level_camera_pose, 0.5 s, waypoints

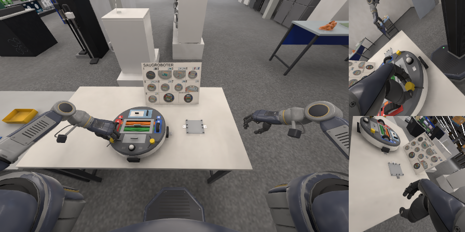R 384 495 305, 1 100 0, -71 0 71, 30, tips 16 24 124, 24 69 125, 6 69 125, -10 40 66, -21 39 59. L -328 557 280, 0 100 0, -100 0 2, 18, tips 14 -29 124, 23 -62 126, 5 -61 125, -10 -43 56, -22 -41 50. Base. Head 0 52. Camera 673, 0 79 61, 100 0 0
R596624326501600500429500571030t500500500i500500500m500500500r500500500l500500500 L418639320500600500400500502018t500500500i500500500m500500500r500500500l500500500 B500500500 E500500

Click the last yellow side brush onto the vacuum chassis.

R596624326500600500428500570030m500499500l500500499 L418643320500600500400500502003t502483495i498512496m500506498
